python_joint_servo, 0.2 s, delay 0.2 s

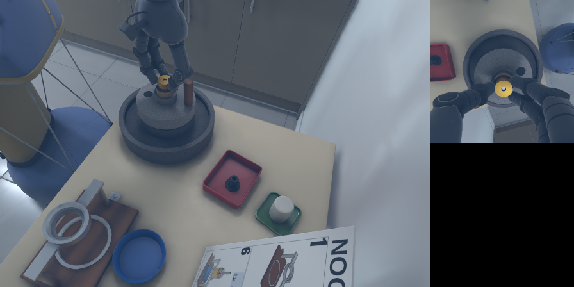R joints -19 136 27 120 -65 36 10, 610 -393 174, 0 0 -100, -74 67 0, 23, tips 0 -24 177, 15 22 179, -15 22 179. Torso joints 455. Camera 679 -870 577, 7 60 -80, 100 -2 8
arm.servo_j([-0.337, 2.381, 0.463, 2.101, -1.128, 0.625, 0.171])
arm.gripper.move(0.023)
arm.move_thumb(0.000, -0.024, 0.177)
arm.move_index(0.015, 0.022, 0.179)
arm.move_middle(-0.015, 0.022, 0.179)
torso.move(0.455)

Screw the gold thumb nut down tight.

arm.servo_j([-0.369, 2.336, 0.532, 2.103, -1.202, 0.603, 0.793])
arm.gripper.move(0.006)
arm.move_thumb(0.000, -0.011, 0.172)
arm.move_index(0.015, 0.014, 0.175)
arm.move_middle(-0.015, 0.013, 0.175)
